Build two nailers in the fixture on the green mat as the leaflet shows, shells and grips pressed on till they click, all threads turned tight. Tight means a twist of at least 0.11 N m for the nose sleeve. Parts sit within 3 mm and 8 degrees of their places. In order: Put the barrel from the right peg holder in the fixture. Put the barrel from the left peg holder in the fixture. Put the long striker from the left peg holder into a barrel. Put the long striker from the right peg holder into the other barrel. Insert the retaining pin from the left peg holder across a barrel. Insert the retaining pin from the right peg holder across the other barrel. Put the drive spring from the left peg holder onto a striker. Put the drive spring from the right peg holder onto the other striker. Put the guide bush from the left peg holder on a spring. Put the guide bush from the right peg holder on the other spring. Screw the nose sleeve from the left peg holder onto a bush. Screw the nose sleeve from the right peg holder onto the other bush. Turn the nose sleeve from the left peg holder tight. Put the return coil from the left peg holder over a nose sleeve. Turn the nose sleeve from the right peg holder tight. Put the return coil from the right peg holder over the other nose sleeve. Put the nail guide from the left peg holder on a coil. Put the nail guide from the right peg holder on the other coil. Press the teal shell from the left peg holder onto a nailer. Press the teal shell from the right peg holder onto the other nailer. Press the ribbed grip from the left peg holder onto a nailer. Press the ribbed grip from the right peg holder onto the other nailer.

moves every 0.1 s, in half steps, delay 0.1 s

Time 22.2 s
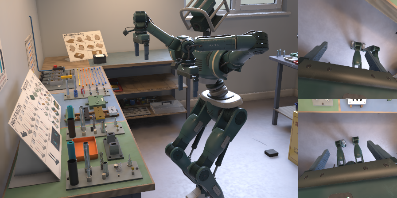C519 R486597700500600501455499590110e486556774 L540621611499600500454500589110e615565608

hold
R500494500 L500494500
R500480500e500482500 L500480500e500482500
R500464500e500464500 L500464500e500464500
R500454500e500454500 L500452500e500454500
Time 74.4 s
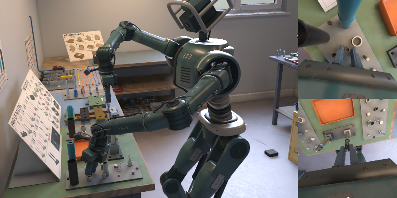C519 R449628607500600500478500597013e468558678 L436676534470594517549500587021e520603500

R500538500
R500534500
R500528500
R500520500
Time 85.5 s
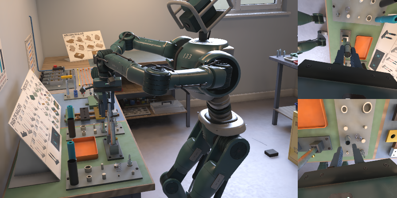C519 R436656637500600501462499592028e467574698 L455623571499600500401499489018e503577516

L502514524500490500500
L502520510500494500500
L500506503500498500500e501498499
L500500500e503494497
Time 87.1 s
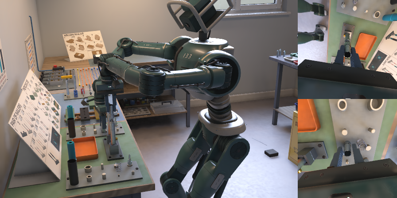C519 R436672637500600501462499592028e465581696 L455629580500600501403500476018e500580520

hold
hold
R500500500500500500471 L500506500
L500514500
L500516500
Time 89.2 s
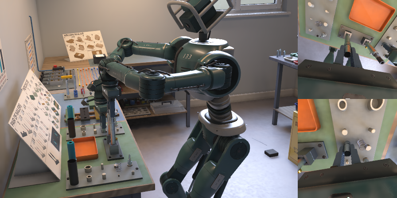C519 R436672637500600501462499592018e466581696 L455634580500600500473500596018e500584520

L500502500500608500500
L499502499500608500500
L499502499500610500500
L500502500500608500500e499504501
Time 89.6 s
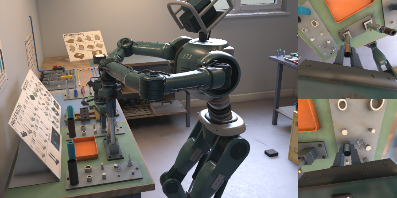C519 R436672637500600501462499592018e466581696 L455634579500600500552500586018e500584519

L500502500500610500500
L500502500500610500500
L500502500500608500500e500502500
L499502501500608500500
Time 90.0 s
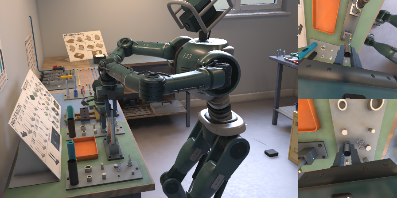C519 R436672637500600501462499592018e465581696 L455634579500600500598500521018e500586519

L499502501500610500500
L500502503501608499500e500500500
L500502503501608499500
L500502503500610500500
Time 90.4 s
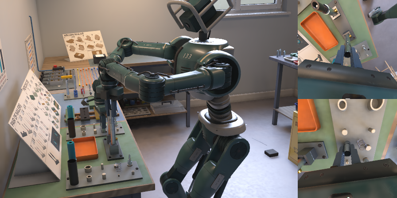C519 R436672637500600501462499592018e465581696 L455634579500600500582500443018e500586520

L500502503500608500500
Re500502500 L501502501501608499500e500500500
L500502500501608499500
L500502500501602499500
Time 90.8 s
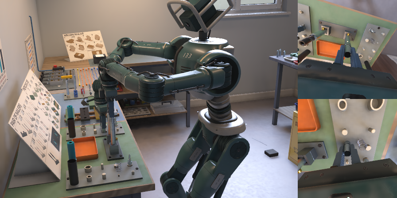C519 R436672637500600501462499592018e465581695 L455634580500600500515500401018e499586520

L501502501501564499500
L501502501
L501502501500504500500
hold
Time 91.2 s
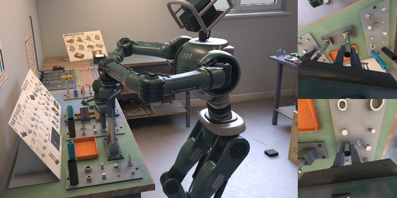C519 R436672637500600501462499592018e465581696 L455634580500600500467500406018e499586520

hold
Le503486497
Le503472497
L500502500501498499510e501466501
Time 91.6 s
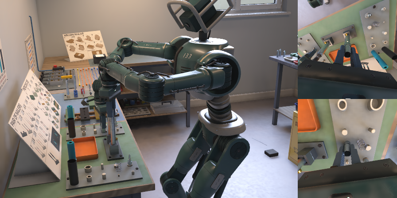C519 R436672637500600501462499592018e465581696 L455634580499600500466499406018e499585520

L500502500501466499508e503488497
L500502500501422499500
L499500499500398500500
L500500497500392500500e503494497
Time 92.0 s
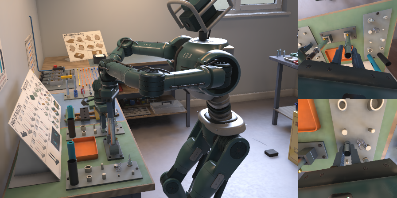C519 R436672637500600501462499592018e465581695 L455634580500600500494500400026e500582520

L500498497500392500500
L501500499500392500500e503492497
L500500500500392500500
L500500500500392500500
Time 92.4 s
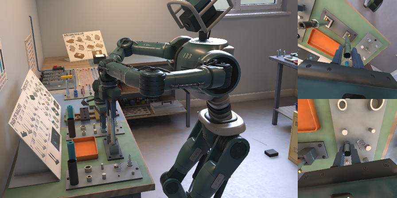C519 R436672637500600501462499592018e465581696 L455635580500600500568500426026e500581519

L500500500500392500500e500490503
L501500499500392500500
L501498499500392500500
L500500500500392500500
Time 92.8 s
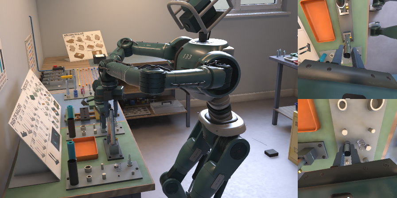C519 R436672637500600501462499592018e466582696 L455635579500600500599500488026e500579519

L500500500500390500500e499488504
L501500501500390500500
L501500501500392500500
L500502500501392499500
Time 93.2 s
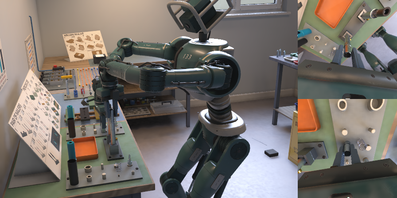C519 R436672637500600501462499592018e466582696 L455634579499600500570500572026e501578519

L500500500501392499500e499488504
L499500501500390500500
L500500503500392500500
L501500501500392500500
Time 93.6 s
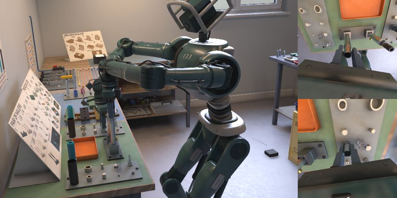C519 R436672637500600501462499592018e466581696 L455634580500600500496500600026e501576520

L500500500500392500500e500488503
L499500501500392500500
L499500501500392500500
L500500500500392500500e501490501
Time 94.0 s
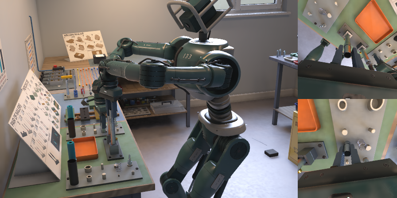C519 R436672637500600501462499592018e465581696 L455634580500600500424500566026e500574520

L499500499500392500500
L499500501500392500500e503474506
L500500500500416500500
L500498500500446500500
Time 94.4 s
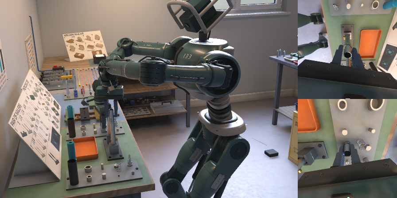C519 R436672637500600501462499592018e465581696 L455635580500600500400500491026e501571521

L500500500500466500500
L500502503500472500500e502480507
L503502503500472500500e510422531
L503500500500470500500e518384554
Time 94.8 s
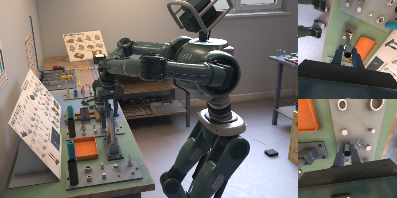C519 R436672637500600501462499592018e465581696 L455635580500600500409500459026e501568522

L498498496500470500500e521388568
L497498494500476500500e517428556
hold
hold
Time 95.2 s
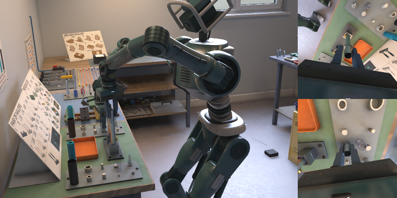C519 R436672637500600501462499592018e465581696 L455634580500600500419500441026e505547534

L500500500500500500500
hold
hold
L500502500500546500486
L500502500500590500500e494520480
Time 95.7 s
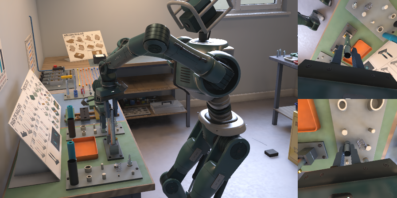C519 R436672637500600501462499592018e466581696 L455634580499600500420500440026e505546535

L501502499500606500500
L501500501500608500500
L501500501500610500500e495526482
L500500500500608500500
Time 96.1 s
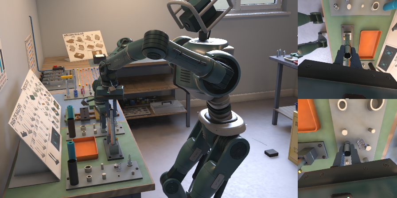C519 R436672637500600501462499592018e465581696 L455635580499600500400499509018e504552530

L500500500501608499500e497522486
L501500499501608499500
L503500500500608500500
L503500500500608500500e497520489
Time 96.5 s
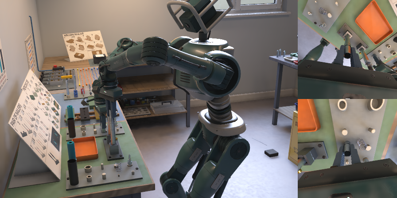C519 R436672637500600501462499592018e465581696 L455635580499600500438499578018e503557527

L500500500500608497500
L500500500500608497500e497518492
L501500499501608499500
L501500499500610500500
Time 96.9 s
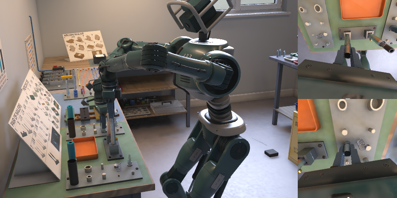C519 R436672637500600501462499592018e466581696 L455635580500600500514500599018e502561524

L500500500500610500500e497516494
L500500500500610500500
L500500500500608500500
L500500500500608500500e498514496
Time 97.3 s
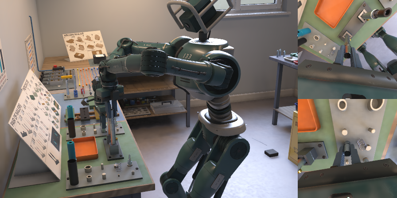C519 R436672637500600501462499592018e465581696 L455635580499600500582500557018e502565522

L500500500500608500500
L499500501499610499500
L499500501499610499500e497514497
L499498501500608500500
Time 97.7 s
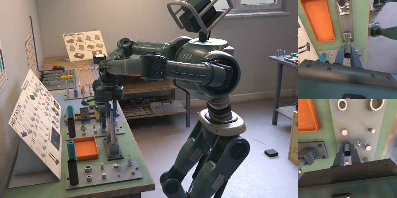C519 R436672637500600501462499592018e466581696 L455635580500600500598500480018e501569522

L500498500500608500500e500508497
L499498501500608500500
L500498503500610500500e499508499
L499498501500608500500
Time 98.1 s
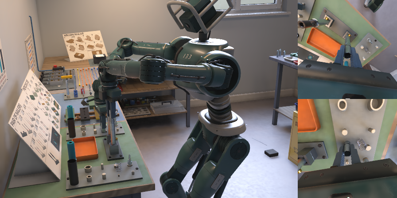C519 R436672637500600501462499592018e466581696 L455635580500600500553500415018e501572521

L499498501501608501500
L499498501501600501500e500508497
L499498501501564501500
L500498503500524500500
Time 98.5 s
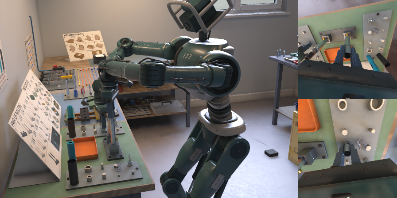C519 R436672637500600501462499592018e465581696 L455635580500600500478500403018e500574521

hold
hold
L500498500
hold
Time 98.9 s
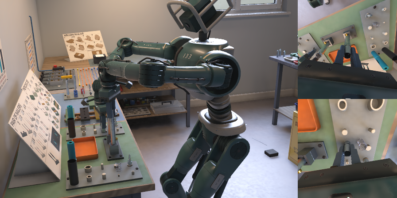C519 R436672637500600501462499592018e465581696 L455635580500600500467500405018e500574521

hold
L500496500
hold
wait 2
L500498500501456501510
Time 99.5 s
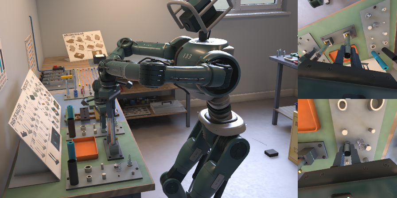C519 R436672637500600501462499592018e465581696 L455635580500600500468500405018e500574521

L500498500501410501508e503490500
L501498499500392500500
L501500499499392499500e502484504
L501502499500392500500
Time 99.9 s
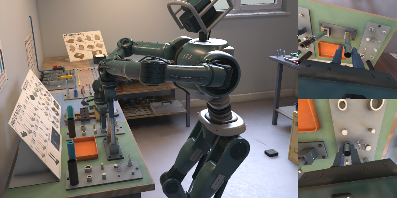C519 R436672637500600501462499592018e466581696 L455634580500600500530500404026e501572521

L501502499500392500500
L501502499501392499500e501490501
L501500499500390500500
L500500500500392500500e502484504
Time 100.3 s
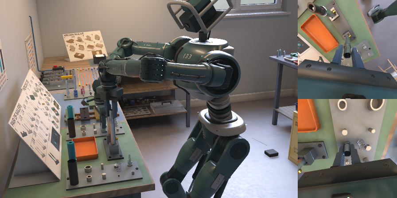C519 R436672637500600501462499592018e465581696 L455635580500600501590500456026e501570521

L501500499500392500500
L500498500500392500500e502482507
L503500500500392500500
L500500500500390500500
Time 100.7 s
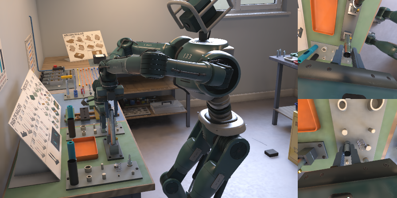C519 R436672637500600501462499592018e465581696 L455635579500600500594500534026e502566522

L500500500500390500500e502484507
L500500500500390500500
L501500501500392500500e503480508
L501500501500392500500
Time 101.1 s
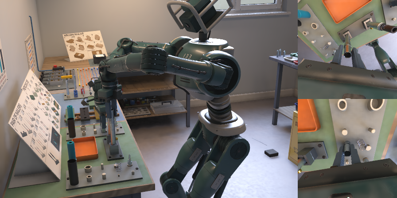C519 R436672637500600501462499592018e465581696 L455635580500600500539500592026e502563523

L500500500500392500500e502480510
L499502501500392500500
L499500501500392500500e502478513
L500500500500392500500
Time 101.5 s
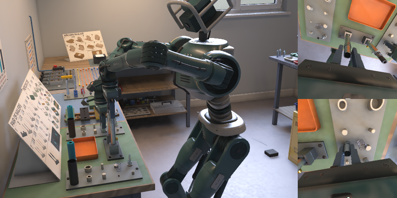C519 R436672637500600501462499592018e465581696 L455635580500600500460500592026e502559525

L500498500500392500500e505476515
L499500501500392500500
L499500501500392500500
L500500500500392500500e505474518
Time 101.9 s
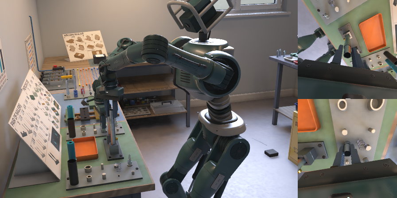C519 R436672637500600501462499592018e465581696 L455635580500600500406500534026e503554529

L500500500500392500500
L499498501499392501500
L499500499500398500500e507472525
L499498499500436500500
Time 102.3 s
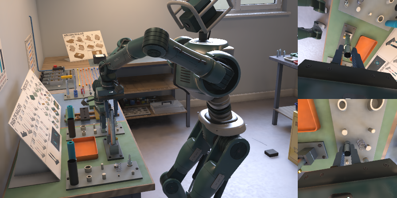C519 R436672637500600501462499592018e465581696 L455635580500600500410500456026e504549533

hold
hold
L500502500500500500500
hold
L500500500
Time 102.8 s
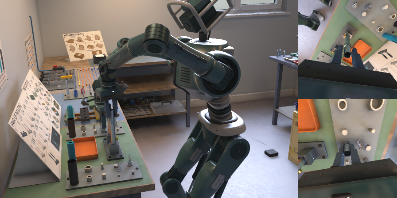C519 R436672637500600501462499592018e465581696 L455634580500600500420500440026e505546535

L500500500500508500486
L500500500500546500500
L501500499500586500500
L501500499500604500500e496522478
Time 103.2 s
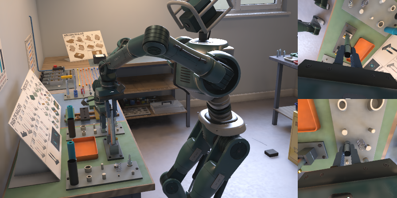C519 R436672637500600501462499592018e465581696 L455635580500600500412500452018e504548534

L501500499500608500500
L503500500500610500494
L501500499500610500500e496522483
L500500500501608499500
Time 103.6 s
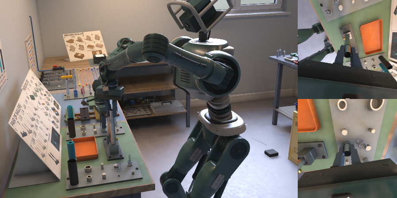C519 R436672637500600501462499592018e466581696 L455635580499600500408499539018e503553529

L500500500500608500500
L501500499500608500500e497518489
L501500499500608500500
L500500500500608500500
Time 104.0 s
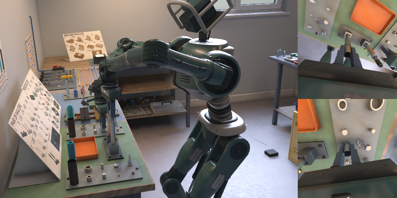C519 R436672637500600501462499592018e465581696 L455635580499600501465499594018e503558526

L500500500499608499500e497520492
L500500500499608499500
L501500499500608500500e498514493
L501500499501608499500
